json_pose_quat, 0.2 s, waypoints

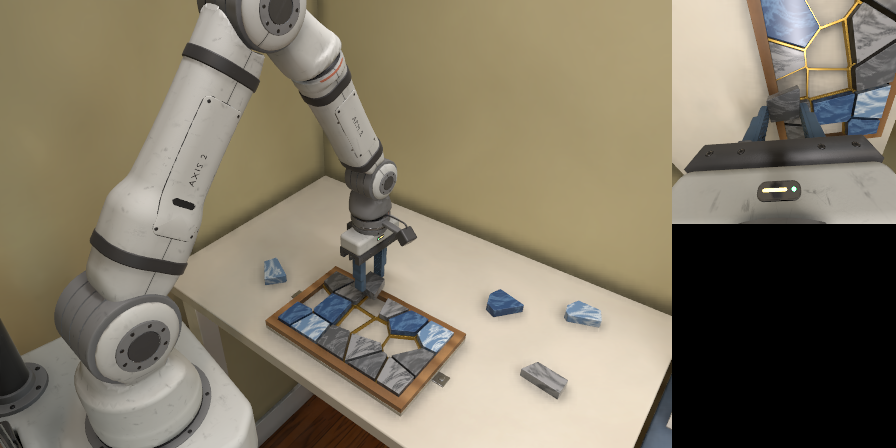R 510 48 59, 0 0 -100, -99 -11 0, 44. Camera -22 -525 729, 51 64 -57, 77 -64 -3
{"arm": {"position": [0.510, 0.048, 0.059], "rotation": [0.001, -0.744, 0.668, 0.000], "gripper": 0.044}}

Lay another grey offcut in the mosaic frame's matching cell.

{"arm": {"position": [0.498, 0.030, 0.056], "rotation": [0.001, -0.753, 0.659, 0.000], "gripper": 0.034}}
